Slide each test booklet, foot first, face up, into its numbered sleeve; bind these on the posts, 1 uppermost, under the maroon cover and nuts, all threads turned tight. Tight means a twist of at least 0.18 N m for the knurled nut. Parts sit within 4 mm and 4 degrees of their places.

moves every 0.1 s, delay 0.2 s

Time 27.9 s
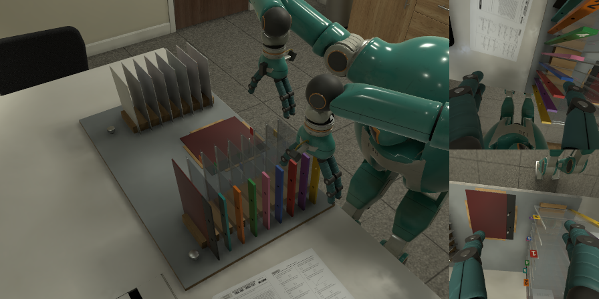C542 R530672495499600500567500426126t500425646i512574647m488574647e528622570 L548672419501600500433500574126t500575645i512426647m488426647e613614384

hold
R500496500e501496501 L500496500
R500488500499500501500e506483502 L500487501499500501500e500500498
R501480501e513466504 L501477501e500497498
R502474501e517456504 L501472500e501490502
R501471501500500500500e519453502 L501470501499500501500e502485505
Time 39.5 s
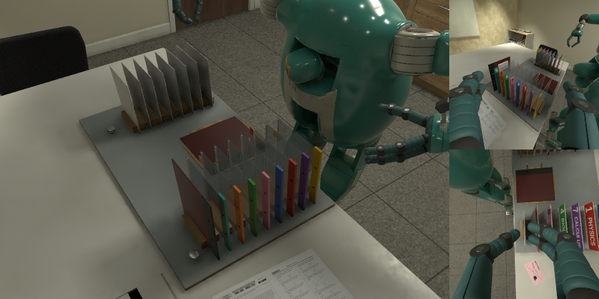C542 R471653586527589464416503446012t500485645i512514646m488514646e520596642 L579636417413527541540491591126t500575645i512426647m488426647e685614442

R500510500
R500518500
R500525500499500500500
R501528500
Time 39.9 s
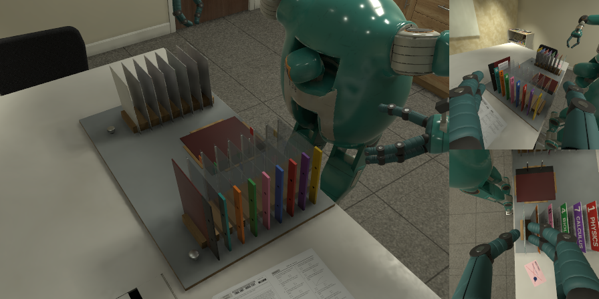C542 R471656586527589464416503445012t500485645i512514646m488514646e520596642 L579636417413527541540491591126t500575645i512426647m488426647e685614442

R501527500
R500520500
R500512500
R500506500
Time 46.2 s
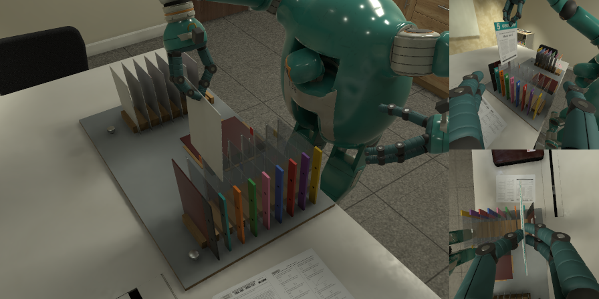C542 R485623433519591464414498449000t500493644i512506646m488506646e482599522 L579636417413527541540491591126t500575645i512426647m488426647e685615442

hold
hold
hold
R497506501499502499500
R495511502499504499500
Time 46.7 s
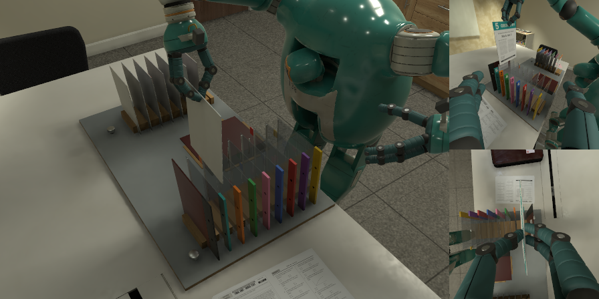C542 R485622432519591464414497449000t500493644i512506646m488506646e483599521 L579636417413527541540491591126t500575645i512426647m488426647e685615442

R495512501
R496509499
R496507497
R495504496
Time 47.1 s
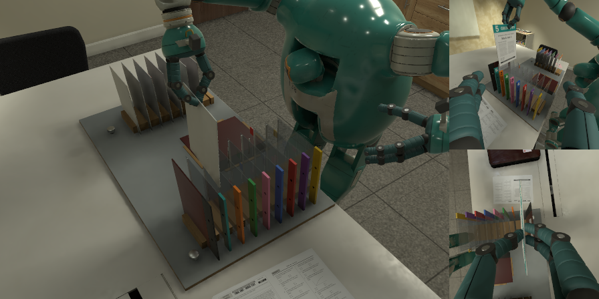C542 R483626432518591462413498452000t500493644i512506646m488506646e480601523 L578636417413527541540491591126t500575645i512426647m488426647e685615442

R496502495
R497500495
R500499494
R503500494
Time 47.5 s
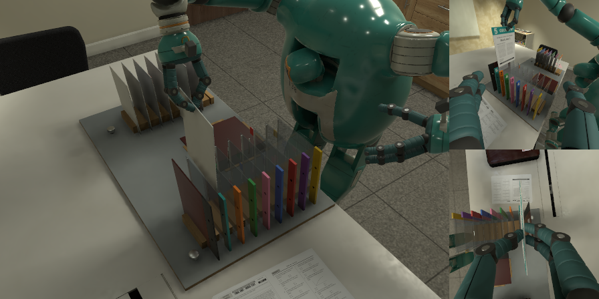C542 R481628431519591462413498452000t500493644i512506646m488506646e481603522 L578636417413527541540491591126t500575645i512426647m488426647e685615442

R503502496
R501503498
R500505499
R500508500499499500500e496502503
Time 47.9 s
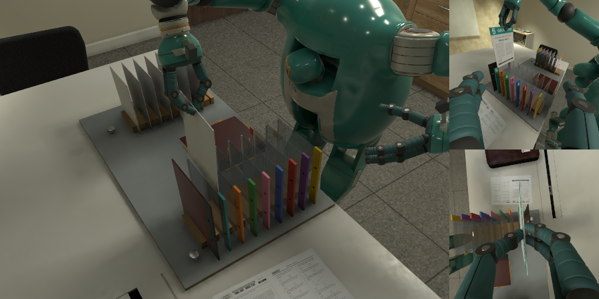C542 R482629429519591462413498452000t500493644i512506646m488506646e483603519 L579636417413527541540491591126t500575645i512426647m488426647e685615442

R499514502498498499500e490506508
R499517504498498498500
R499513503
R500503501499499499500
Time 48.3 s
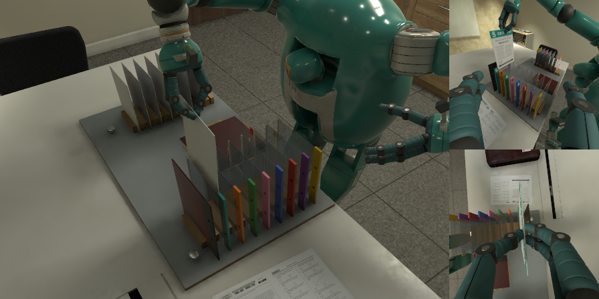C542 R482632429519590461413497450000t500493644i512506646m488506646e481604521 L579636417413527541540491591126t500575645i512426647m488426647e685614442

hold
hold
hold
R498504501
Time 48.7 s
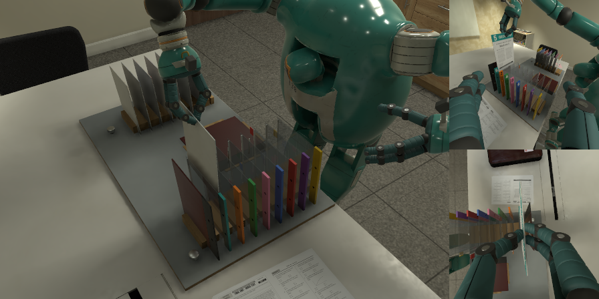C542 R481636429521589461414498449000t500493644i512506646m488506646e479607523 L579636417413527541540491591126t500575645i512426647m488426647e685615442

R498510502499500499500
R497518504498500498500
R497525505498500497500
R498531505499499497500
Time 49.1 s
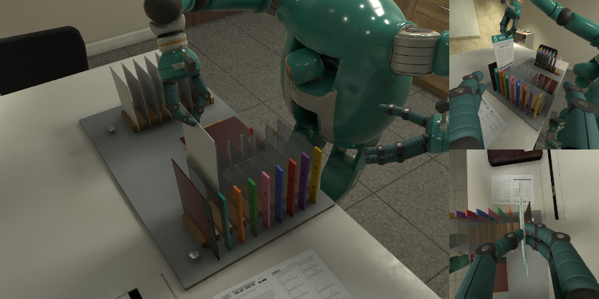C542 R481638430522589460414498449000t500493644i512506646m488506646e477608524 L579636417413527541540491591126t500575645i512426647m488426647e685615442

R501535503499499498500
R502539502
R503541503e493519508
R504540503e495517507
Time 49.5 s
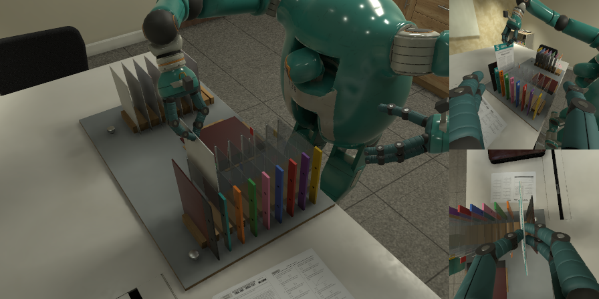C542 R480651431525588459414500448000t500493644i512506646m488506646e472617528 L578636417413527541540491591126t500575645i512426647m488426647e685615442

R503537502t500519489i500483491m500484492e496518505
R502530501t500507497i500494498m500494498
R502518501t500499500i500501500m500501500
R501507500t500498500i500502500m500502500
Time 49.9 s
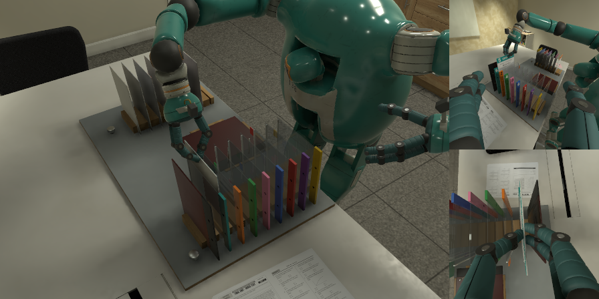C542 R481669433525588459414500448000t500493644i512506646m488506646e470626531 L579636417413527541540491591126t500575645i512426647m488426647e685614442

Rt500497500i500503500m500503500
Rt500497500i500504500m500504500
Rt500495500i500505500m500505500
Rt500497500
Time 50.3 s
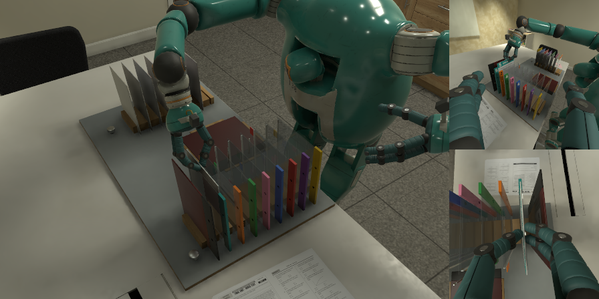C542 R482674433525587459414500448002t500489645i512509646m488508646e469628531 L579636417413527541540491591126t500575645i512426647m488426647e685614442

R500499500i500503500m500503500
R500495500t500499500
R499491501
R498486504
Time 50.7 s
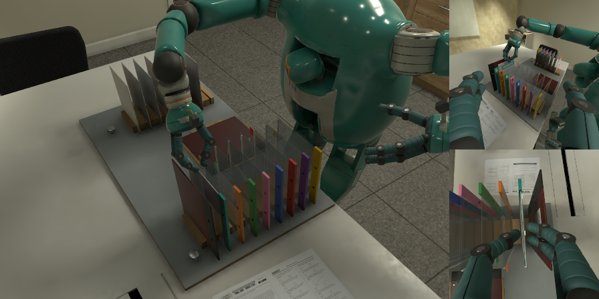C542 R482674433525587459414500448010t500486645i512513646m488513646e469628531 L578636417413527541540491591126t500575645i512426647m488426647e685614442

R497483510
R496484522
R495487533
R493492543501500500500
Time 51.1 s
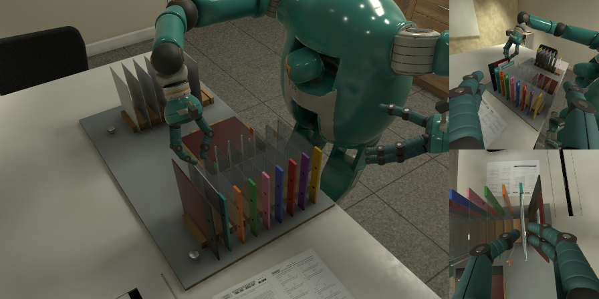C542 R481668435525587459414500448012t500485645i512514646m488514646e468626533 L579636417413527541540491591126t500575645i512426647m488426647e685614442

R493496549e485495546
R493498551501499499500e487495550
R493498552e491496550
R493499552
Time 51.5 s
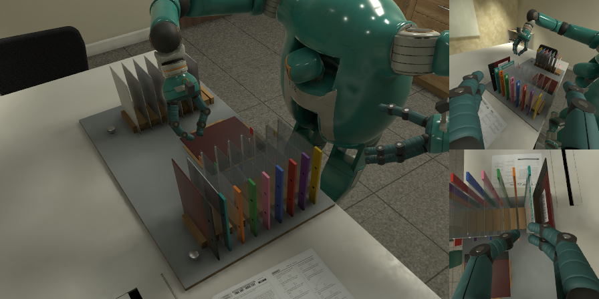C542 R478664452524588459414500449012t500485645i512514646m488514646e462623551 L578636417413527541540491591126t500575645i512426647m488426647e685614442

R493498552501499500500
R494501551
R493500550
R493501551501499499500
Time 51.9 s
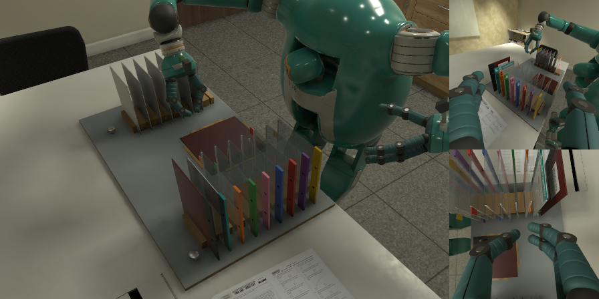C542 R475663476525588460415500448012t500485645i512514646m488514646e459622573 L579636417413527541540491591126t500575645i512426647m488426647e685614442

R493502551
R493502551
R493502551
R493503551
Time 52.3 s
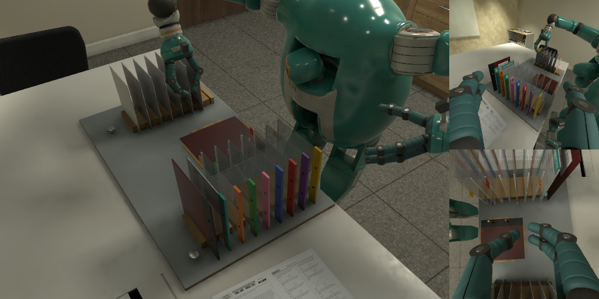C542 R472664498526588460415501447012t500485645i512514646m488514646e463620596 L578636417413527541540491591126t500575645i512426647m488426647e685614442

R493503550501499500500
R493503550
R493504551
R493505552501500499500
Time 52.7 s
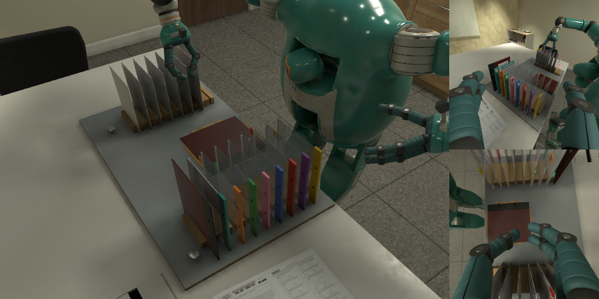C542 R469665521526588461415501447012t500485645i512514646m488514646e474613616 L579636417413527541540491591126t500575645i512426647m488426647e685614442

R493506552
R493506551501499500500e532482518
R493505551
R493505551
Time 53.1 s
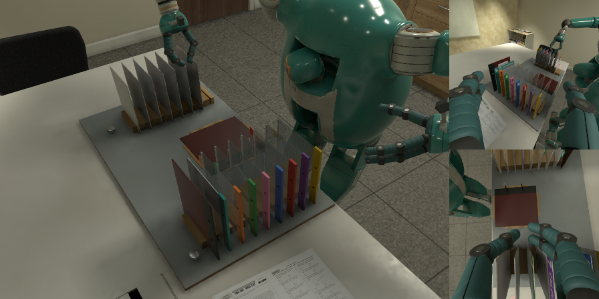C542 R466667544527588461416502446012t500485645i512514646m488514646e490601629 L579636417413527541540491591126t500575645i512426647m488426647e685614442

R493505551
R493505546
R494505539501499500500
R496504527
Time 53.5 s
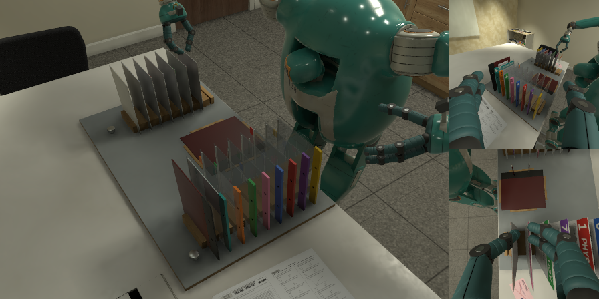C542 R463669567527589462416502446012t500485645i512514646m488514646e503595634 L579636417413527541540491591126t500575645i512426647m488426647e685615442

R498502516
R499501508
R499500503
hold
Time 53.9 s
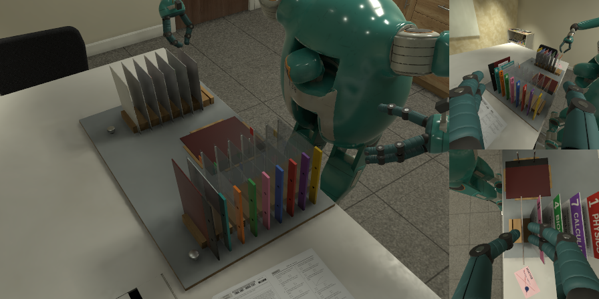C542 R461671580527589463416502445012t500485645i512514646m488514646e507593636 L578636417413527541540491591126t500575645i512426647m488426647e685615442

R500500500
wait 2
R500503500
R500507500
R501512500
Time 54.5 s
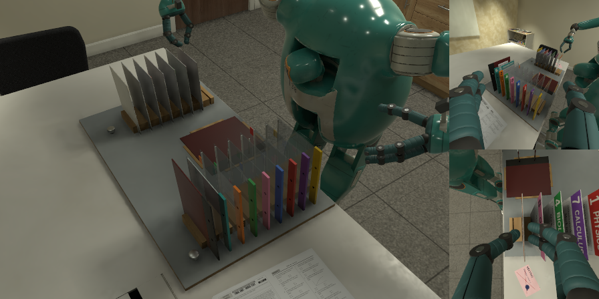C542 R461671581527589463416502445012t500485645i512514646m488514646e507593636 L579636417413527541540491591126t500575645i512426647m488426647e685615442

R502516501
R502518501
R501517501t500503500i500496500m500496500
R500513501t500504500i500495500
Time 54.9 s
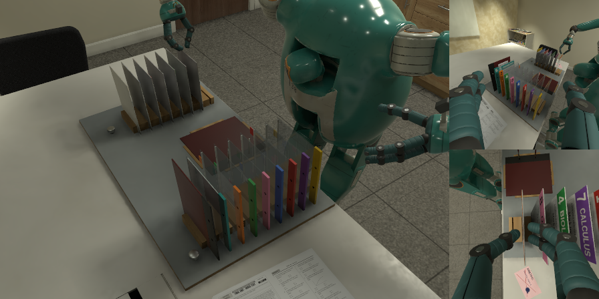C542 R462676581527589463416502445012t500485645i512514646m488514646e506594635 L578636417413527541540491591126t500575645i512426647m488426647e685615442

R500508501i500495500m500495500
R501504500t500504500i500495500m500495500
Rt500504500i500495500m500495500
Rt500504501i500495500m500495500
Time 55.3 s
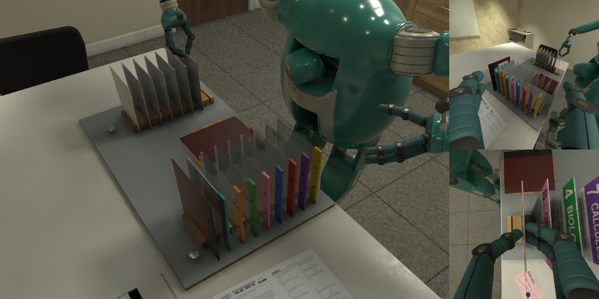C542 R462682582527589463416503445005t500488645i512510647m488510646e504595635 L578636417413527541540491591126t500575645i512426647m488426647e685615442

Rt500504498i500496498m500497498
Rt500514492i500489494m500489494
R499497499t500524485i500481489m500482490
R499492499t500526483i500479488m500480489
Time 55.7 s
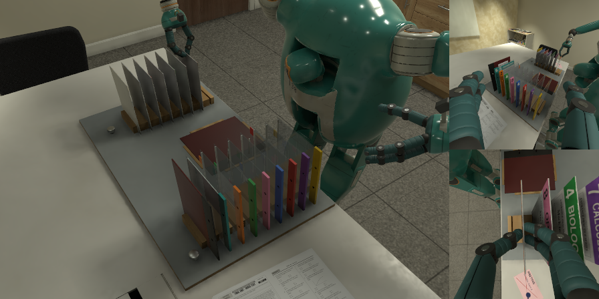C542 R462682582527589463416503445000t500491645i512507647m488506646e504595635 L579636417413527541540491591126t500575645i512426647m488426647e685615442

R499484499t500525484m500480489
R501479497
R505477490
R509477482
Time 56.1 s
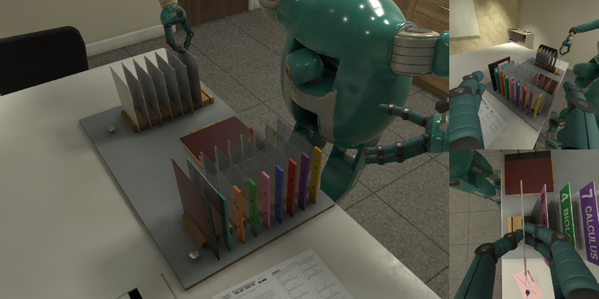C542 R462677581527589463416502445000t500493644i512506646m488506646e505594635 L578636417413527541540491591126t500575645i512426647m488426647e685615442

R516480473
R521483465
R524484461
R525485459500500499500e492504499
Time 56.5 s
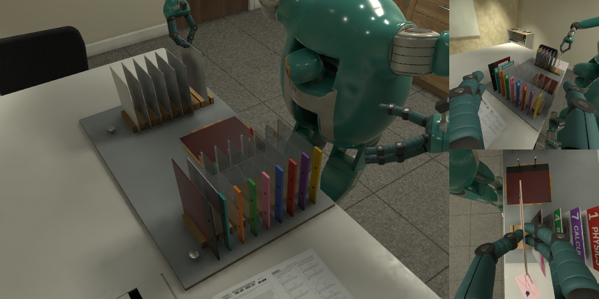C542 R467668572527589463416502445000t500493644i512506646m488506646e508592636 L578636417413527541540491591126t500575645i512426647m488426647e685615442

R523485459e486507498
R520484459
R514482458
R508479457500501500500
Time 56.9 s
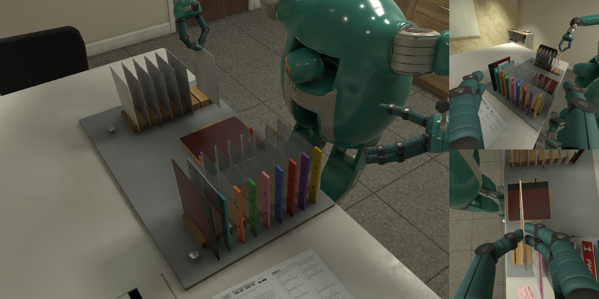C542 R478661553527589464416503445000t500493644i512506646m488506646e505593635 L579636417413527541540491591126t500575645i512426647m488426647e685614442

R502477456500501501500
R498475456
R496475456499501500500
R496475456499501501500
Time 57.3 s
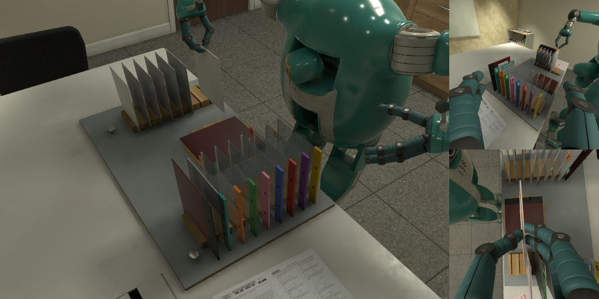C542 R481651534526590464416502446000t500493644i512506646m488506646e490600628 L579636417413527541540491591126t500575645i512426647m488426647e685614442

R496475456500501501500
R497475456500501501500e469510449
R497475455500501501500
R497474455500501501500
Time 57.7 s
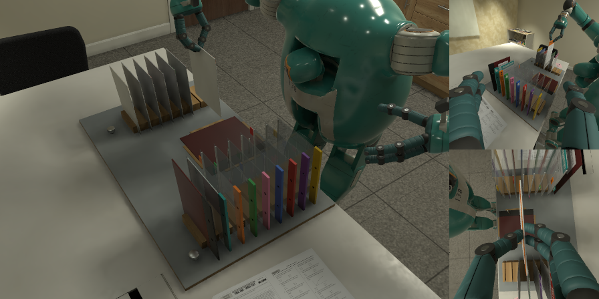C542 R479640515525590463415501447000t500493644i512506646m488506646e470612610 L578636417413527541540491591126t500575645i512426647m488426647e685614442

R497475456500501501500
R498477456
R501481455499501501500
R505486455499502501500
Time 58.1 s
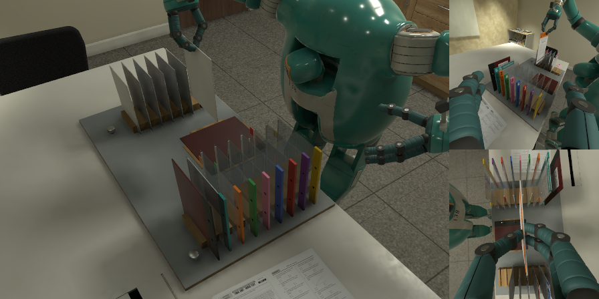C542 R478629495523590463415501448000t500493644i512506646m488506646e462612585 L578636417413527541540491591126t500575645i512426647m488426647e685614442

R509491454
R512496453500501501500
R514499453500501502500
R516500453e512492459
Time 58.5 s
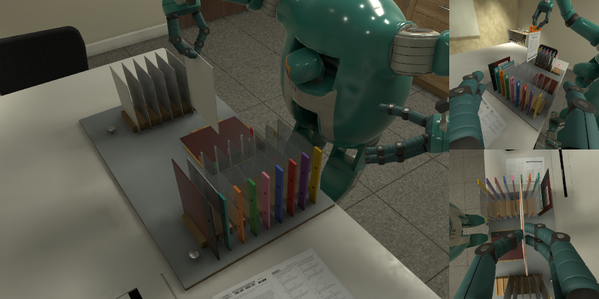C542 R480623475522590463414500449000t500493644i512506646m488506646e462608563 L578636417413527541540491591126t500575645i512426647m488426647e685614442

R516501453499501501500e515492460
R515501453499501501500
R514500458499501501500
R512501465
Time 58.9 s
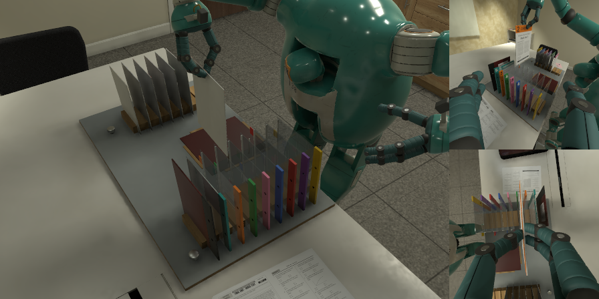C542 R487624453520591463413499451000t500493644i512506646m488506646e467605544 L578636417413527541540491591126t500575645i512426647m488426647e685615442

R508500476499501501500
R505499486
R502499493
R500500497
